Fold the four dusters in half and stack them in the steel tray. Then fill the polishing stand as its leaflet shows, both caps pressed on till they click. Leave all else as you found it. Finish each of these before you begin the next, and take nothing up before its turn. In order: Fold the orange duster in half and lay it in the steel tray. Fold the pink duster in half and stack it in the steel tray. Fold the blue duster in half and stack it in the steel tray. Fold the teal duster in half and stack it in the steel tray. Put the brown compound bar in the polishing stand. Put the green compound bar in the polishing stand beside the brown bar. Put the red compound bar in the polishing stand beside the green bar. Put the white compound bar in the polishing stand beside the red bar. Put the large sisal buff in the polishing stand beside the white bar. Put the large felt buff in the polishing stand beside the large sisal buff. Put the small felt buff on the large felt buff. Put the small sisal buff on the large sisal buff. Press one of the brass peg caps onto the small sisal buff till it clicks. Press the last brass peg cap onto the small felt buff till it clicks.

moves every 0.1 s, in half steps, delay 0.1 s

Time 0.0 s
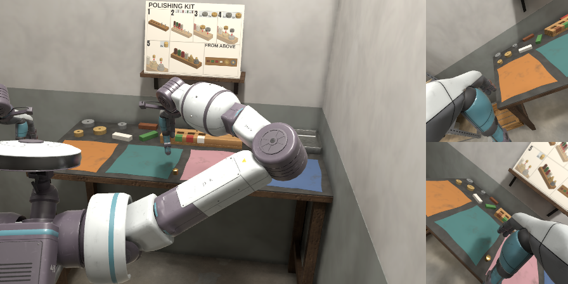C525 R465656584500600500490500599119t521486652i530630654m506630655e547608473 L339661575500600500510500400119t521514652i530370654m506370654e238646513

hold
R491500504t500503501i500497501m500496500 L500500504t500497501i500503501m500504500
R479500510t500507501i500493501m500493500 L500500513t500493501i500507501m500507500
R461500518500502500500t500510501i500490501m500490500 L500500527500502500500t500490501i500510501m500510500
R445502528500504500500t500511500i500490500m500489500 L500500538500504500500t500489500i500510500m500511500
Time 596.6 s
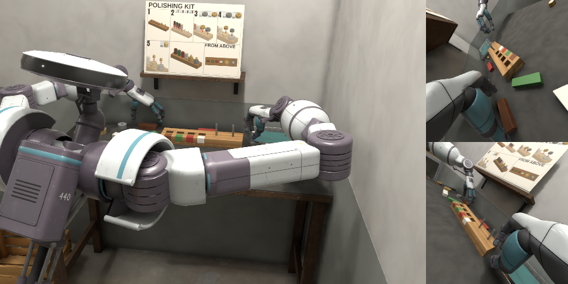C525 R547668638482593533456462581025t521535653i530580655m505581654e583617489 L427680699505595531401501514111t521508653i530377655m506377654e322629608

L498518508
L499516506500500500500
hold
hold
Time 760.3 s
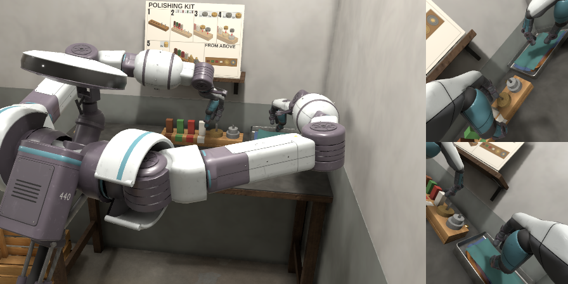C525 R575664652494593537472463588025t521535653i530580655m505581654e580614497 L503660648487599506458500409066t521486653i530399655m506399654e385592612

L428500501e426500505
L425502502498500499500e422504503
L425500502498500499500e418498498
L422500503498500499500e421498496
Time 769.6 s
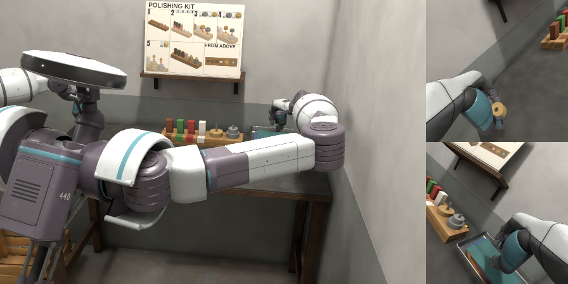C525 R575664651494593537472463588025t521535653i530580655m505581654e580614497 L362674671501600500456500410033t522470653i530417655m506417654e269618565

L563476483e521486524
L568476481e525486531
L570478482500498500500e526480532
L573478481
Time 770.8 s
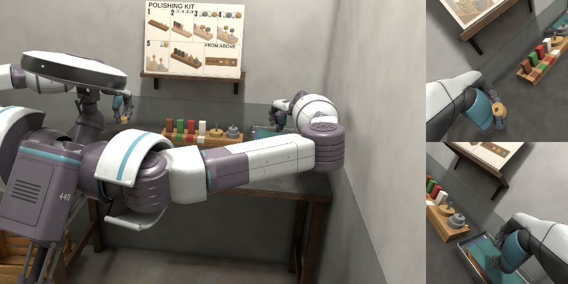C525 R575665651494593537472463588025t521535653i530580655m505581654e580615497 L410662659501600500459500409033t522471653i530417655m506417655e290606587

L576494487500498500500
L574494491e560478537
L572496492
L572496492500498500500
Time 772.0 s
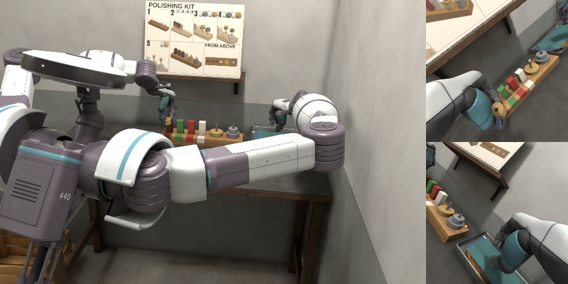C525 R575664652494593537472463588025t521535653i530580655m505581654e580614497 L458660652501600500462500407033t522471653i530417655m506417655e331596609

L574498491
L573498493e571492514
L573500493e571492512
L573498495e571494510
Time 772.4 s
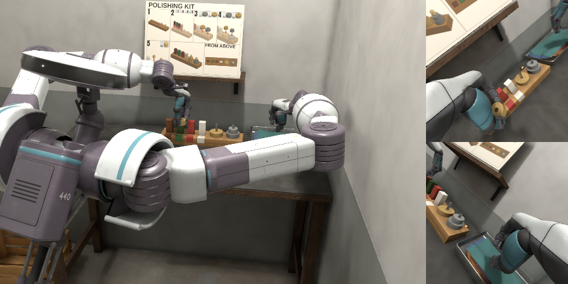C525 R575665652494593537472463588025t521535653i530580655m505581654e580614497 L474660650500600499463500407033t522471653i530417655m506417655e346595612

L573498495501498498500e572496508
L577498499e576494505
L581500504
L581500513
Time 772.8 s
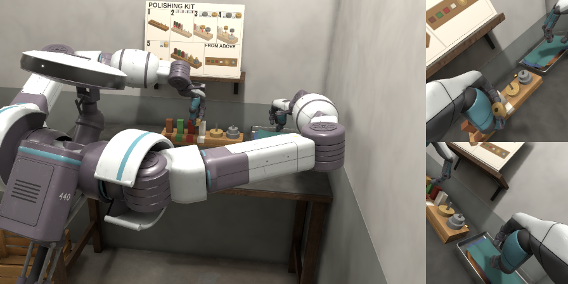C525 R575664651494593537472463588025t521535653i530580655m505581654e580614497 L491659650501600499464500407033t522471653i530417655m506417655e362593614

L575502520t500495499
L562500528t500494499
L549500532t501493498i500505499m500502499e554502496
L534504542502500501500t501493499
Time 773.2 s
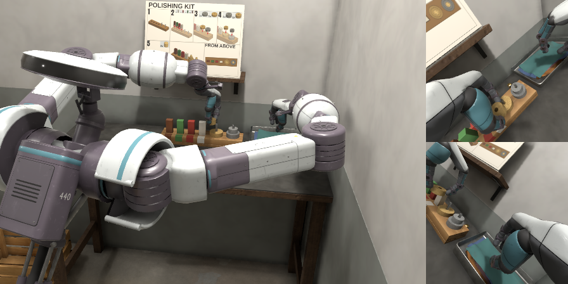C525 R575665652494593537472463588025t521535653i530580655m505581654e580614497 L506660654501600499464499407033t521470653i530417655m506417655e379596614

L525506549m500503499
L515506541
L509506531
L502502517t500495499i499504499m500502500
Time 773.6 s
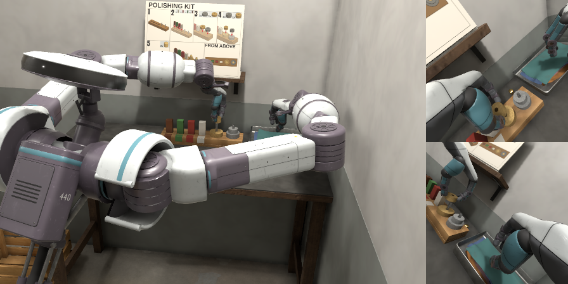C525 R575664652494593537472463588025t521535653i530580655m505581654e580615497 L511661663500600499464499407032t522470653i530418655m506418654e387598613

Lt500496499i499503499m500501500
hold
Lt500495499
hold
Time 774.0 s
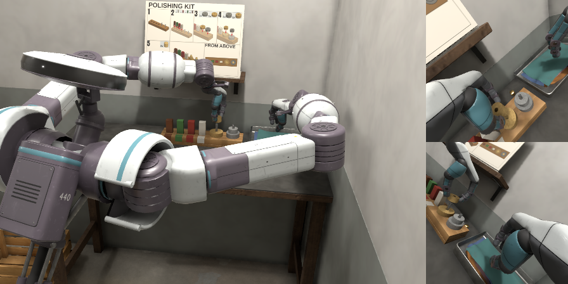C525 R575664651494593537472463588025t521535653i530580655m505581654e580615497 L511661664500600500464500407033t522471653i530417654m505418655e388599614

L499504502
L500508500
L500512500
L502512501
L500512500
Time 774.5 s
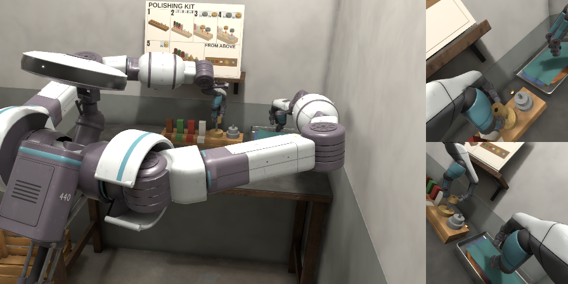C525 R575664651494593537472463588025t521535653i530580655m505581654e580615497 L511663665500600500464500407033t521471653i530417654m505418655e388599614

L500512500e498498499
L500510500
L500508500
L500514500
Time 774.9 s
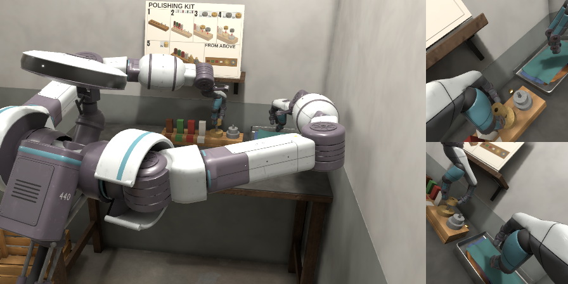C525 R575664652494593537472462588025t521535653i530580655m505581654e580614497 L511665665500600500464500407033t521471653i530417654m505418655e388600614

L499512502
L500510500
L500510500
L500512500
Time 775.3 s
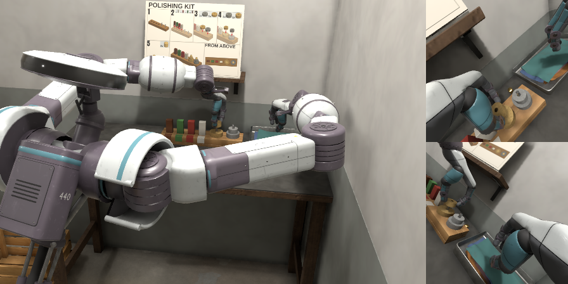C525 R575664651494593537472463588025t521535653i530580655m505581654e580614497 L511667665500600500464500407033t521471653i530417654m505418655e388601614

L500512500
L500512500
L500512500
L500512500
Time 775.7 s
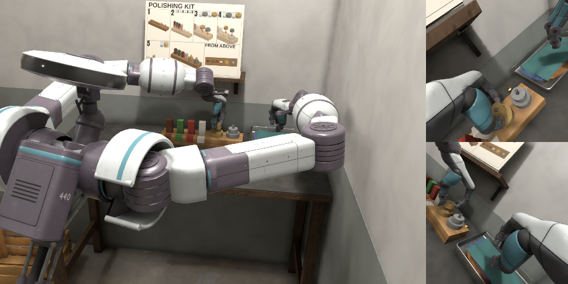C525 R575664651494593537472463588025t521535653i530580655m505581654e580614497 L511670665500600500464500407033t521471653i530417654m505418655e388602614

L500512500
L500510500
L500510500
L500510500
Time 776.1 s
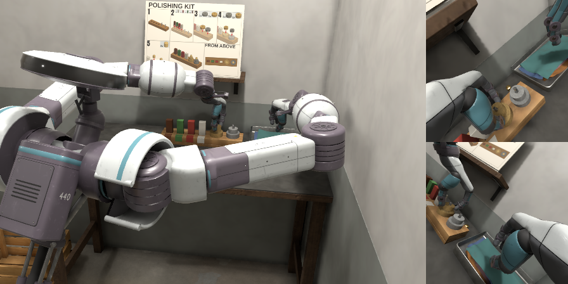C525 R575664651494593537472463588025t521535653i530580655m505581654e580614497 L511672665500600500464500407033t521471653i530417654m505418655e388604615

L500510500
L500506500
L500500500t500494499m500502499
hold
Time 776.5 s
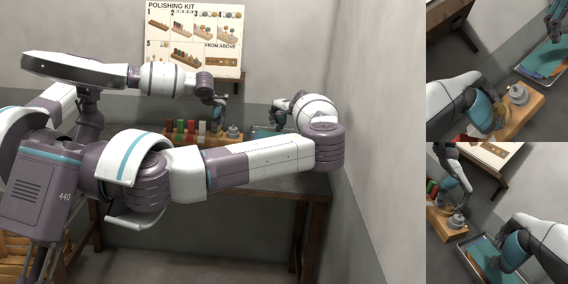C525 R575664651494593537472463588025t521535653i530580655m505581654e580614497 L511674664500600500464500407032t521470653i530417654m505418654e388605615

hold
hold
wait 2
Lt500496500i500502500m500501500
Lt500499500i500501500
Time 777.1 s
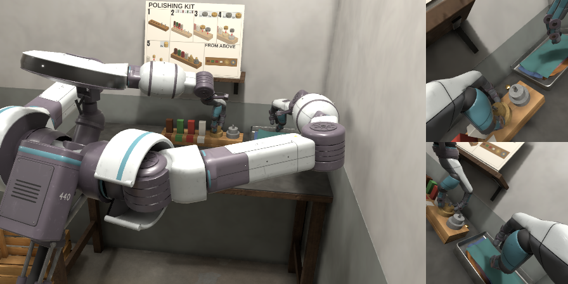C525 R575664651494593537472463588025t521535653i530580655m505581654e580614497 L511674664500600500464500407032t521470653i530417655m505418654e388605615

Lt500501500i500499500m500499500
hold
Lt500501500i500499500m500499500
Lt500501500i500499500m500498500
Lt500504500i500496500m500496500
Lt500508500i500490500m500490500
Lt500508500i500490500m500490500
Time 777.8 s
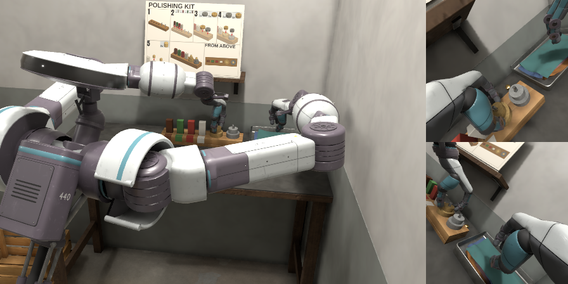C525 R575664651494593537472463588025t521535653i530580655m505581654e580614497 L511674664500600500464500407038t521473653i530415655m505415654e388605615

Lt500504500
Li500498500
Lm501499500
hold
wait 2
